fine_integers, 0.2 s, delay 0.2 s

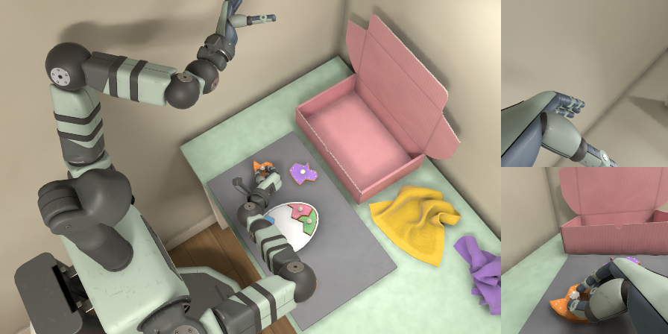R 483 172 36, 15 80 -58, 98 -18 0, 6, tips 13 25 105, 13 52 106, 5 36 62, -8 34 55. L 565 247 646, 97 -19 15, -18 -98 -6, 81, tips 13 10 103, 18 -89 104, 3 -89 105, -11 -90 102. Camera 205 -411 1473, 16 39 -91, 85 -52 -8
48341,17178,3592,-18218,-15184,-9330,611,1262,2535,10459,1281,5165,10592,502,3648,6246,-831,3382,5517,56533,24680,64584,19651,-2514,23074,8060,1260,1026,10332,1775,-8897,10428,333,-8946,10526,-1057,-9014,10208

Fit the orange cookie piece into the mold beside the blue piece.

48408,17489,3275,-18221,-15182,-9341,0,1272,2952,10390,1411,4594,10467,501,3647,6146,-829,3384,5459,56528,24608,64602,19640,-2531,23090,8060,1259,1026,10333,1776,-8897,10428,333,-8946,10526,-1057,-9014,10208
